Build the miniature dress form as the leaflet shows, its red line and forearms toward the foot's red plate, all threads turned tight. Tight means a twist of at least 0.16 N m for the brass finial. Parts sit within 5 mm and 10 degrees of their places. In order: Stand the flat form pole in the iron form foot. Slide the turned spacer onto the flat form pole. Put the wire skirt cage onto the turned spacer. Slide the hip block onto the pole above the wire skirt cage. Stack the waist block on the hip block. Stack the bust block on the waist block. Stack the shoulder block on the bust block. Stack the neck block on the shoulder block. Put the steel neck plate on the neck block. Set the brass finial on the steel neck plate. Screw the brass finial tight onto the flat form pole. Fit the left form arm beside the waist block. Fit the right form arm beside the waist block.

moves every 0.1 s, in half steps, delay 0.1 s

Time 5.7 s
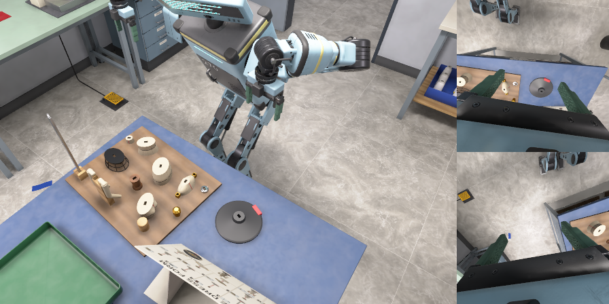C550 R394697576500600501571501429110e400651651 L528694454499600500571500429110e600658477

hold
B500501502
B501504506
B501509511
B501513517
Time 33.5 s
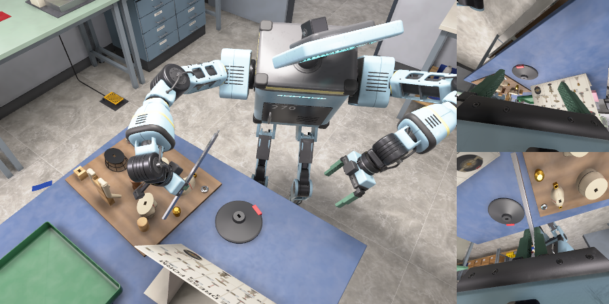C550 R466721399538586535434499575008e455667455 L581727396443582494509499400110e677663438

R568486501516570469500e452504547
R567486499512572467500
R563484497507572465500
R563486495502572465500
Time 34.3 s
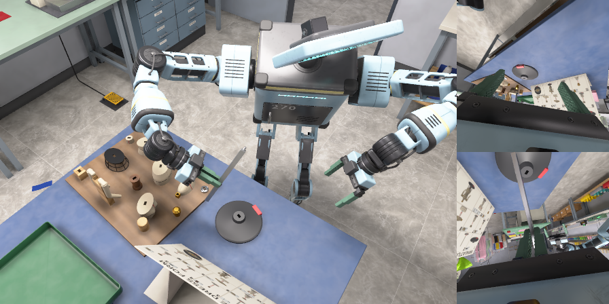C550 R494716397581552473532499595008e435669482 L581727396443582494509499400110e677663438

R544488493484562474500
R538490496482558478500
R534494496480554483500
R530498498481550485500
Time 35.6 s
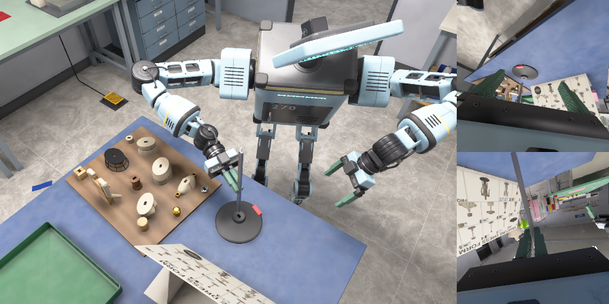C550 R509724395551521417585499553008e427688490 L581727396443582494509499400110e677663438

hold
hold
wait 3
R500504500
R500508500497502499500
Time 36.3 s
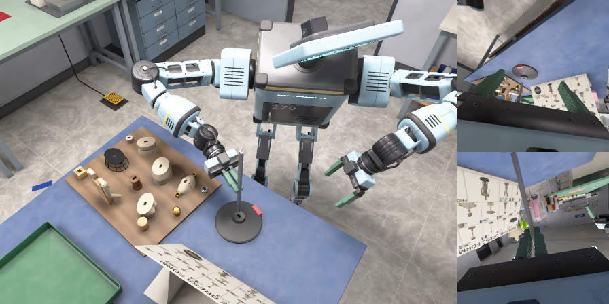C550 R509724395551521417585499553008e427688490 L581727396443582494509499400110e677663438

R500510500
R500510500
R500510500
R500510500
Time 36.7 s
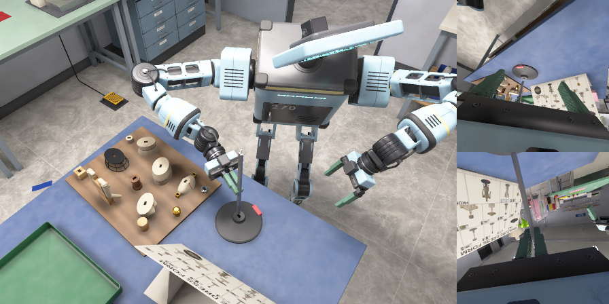C550 R509727395551521416586500552008e427690489 L581727396443582494509499400110e677663438

R500510500497498499500
R502510499
R500510500
R500508500
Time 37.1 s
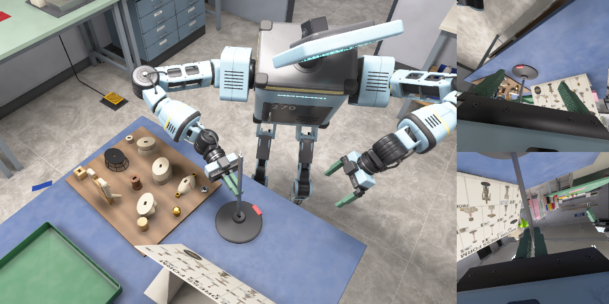C550 R509729395552520417585500553008e427692489 L581727396443582494509499400110e677663438

R500510500
R501510502
R501510502
R500510500
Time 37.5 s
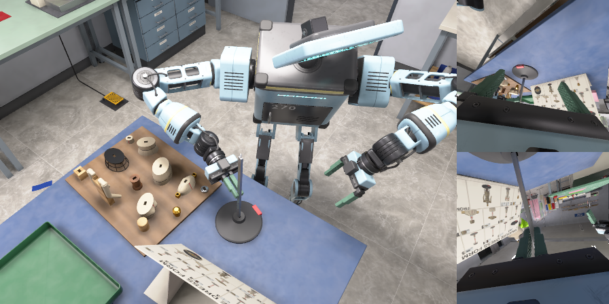C550 R509731395551520417585500553008e427694488 L581727396443582494509499400110e677663438

R500510500
R500512500
R500510500
R500508500
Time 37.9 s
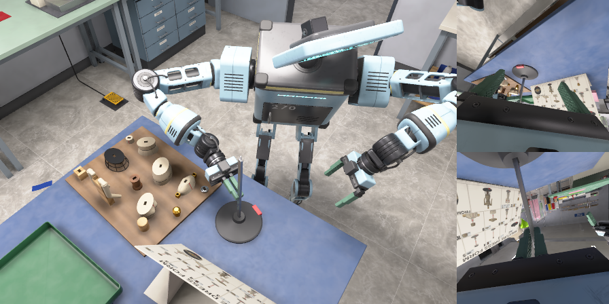C550 R509734395552520417585500553008e427695488 L581727396443582494509499400110e677663438

hold
hold
R500510500
R500520500
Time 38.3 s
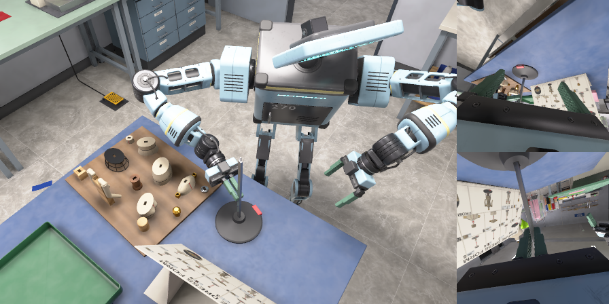C550 R509735395551520417585500553008e427696487 L581727396443582494509499400110e677663438

R498522501
R498516501500500500514
R500508500
hold
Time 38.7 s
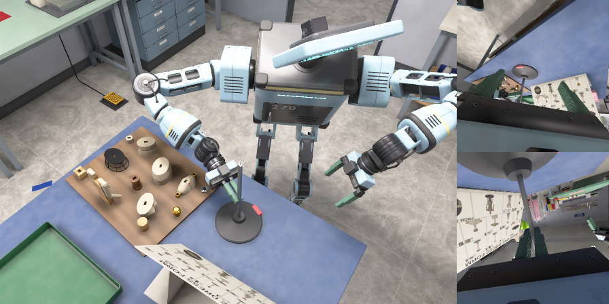C550 R509739394551520417585500552016e427698486 L581727396443582494509499400110e677663438

R501502502500500500500
hold
hold
hold
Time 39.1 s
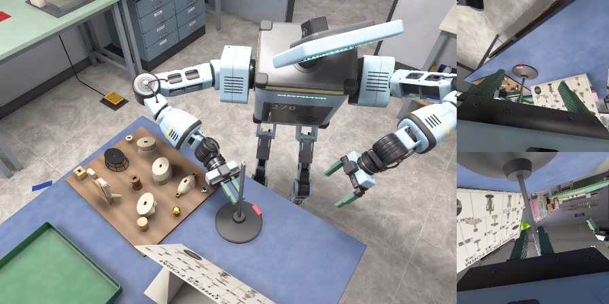C550 R509739395551520416585500552022e427698486 L581727396443582494509499400110e677663438

R490498516
R479492533
R466486551
R457484560500502500534
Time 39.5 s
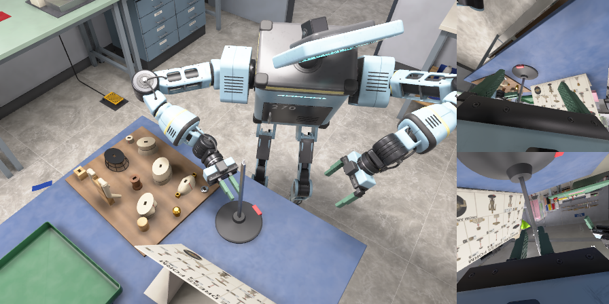C550 R506738399551520416585500552022e426699491 L581727396443582494509499400110e677663438

R451492553504506503500
R449498537506508503500
R450502530509510504500
R449504524510512506500
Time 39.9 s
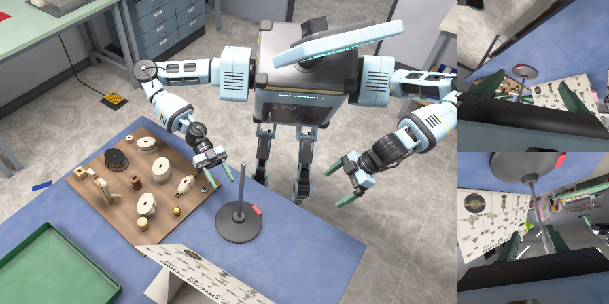C550 R496737410547523415587500548056e423701511 L581727396443582494509499400110e677663438

R448506518510512506500
R449508515512512505500
R447510516512512505500e504498543
R439510518514516506500e505490545
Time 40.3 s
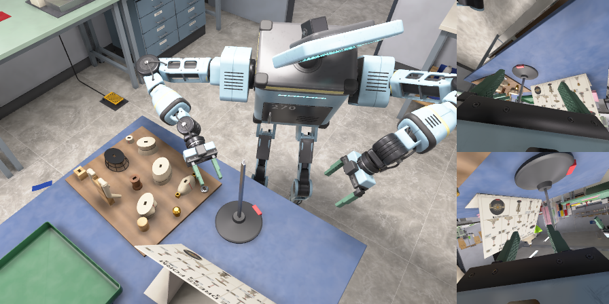C550 R486737413539529413591500541056e424705524 L581727396443582494509499400110e677663438

R415512523519522506500
R394512530522528507500e516496566
R381514535526530507500e519508567
R377512536528532506500e520520557
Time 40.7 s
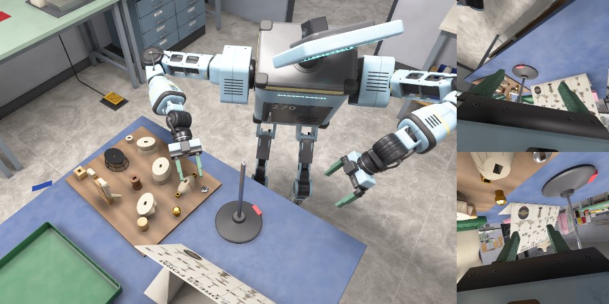C550 R465740419521544412597500523056e426704536 L581727396443582494509499400110e677663438

R380512537529532503500e519532542
R381514539528532501500e516526530
R381514539528530501500
R381512536527530500500
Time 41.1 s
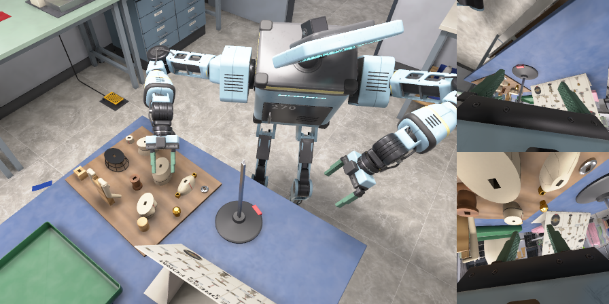C550 R442742426502559419600499502056e431709546 L581727396443582494509499400110e677663438

R391510534524530499500
R407508530521526498500
R433506523516520496500e497508490
R457504513510512497500e498512492
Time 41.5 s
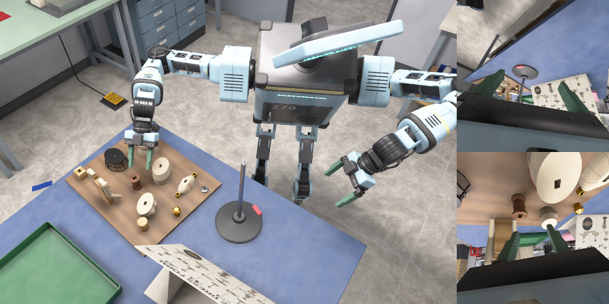C550 R417745434487574434598499480056e431709547 L581727396443582494509499400110e677663438

R480502506504506500500e499504498
hold
R500500500
hold
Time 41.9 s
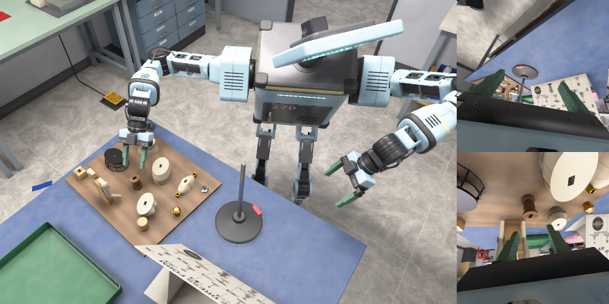C550 R413745435485576437597499476056e431710546 L581727396443582494509499400110e677663438

hold
R499504498
R498522492
R497542486
R494556480498498501500
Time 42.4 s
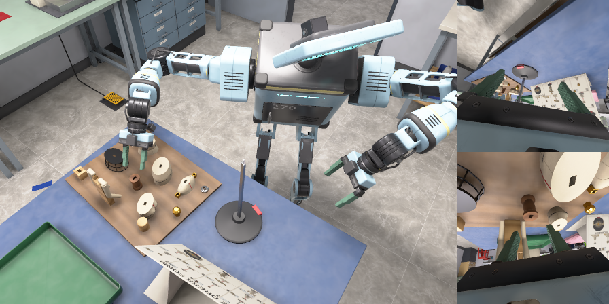C550 R413747435485576437597499476056e430710545 L581727396443582494509499400110e677663438

R494560480
R496552484
R498542488
R499524494
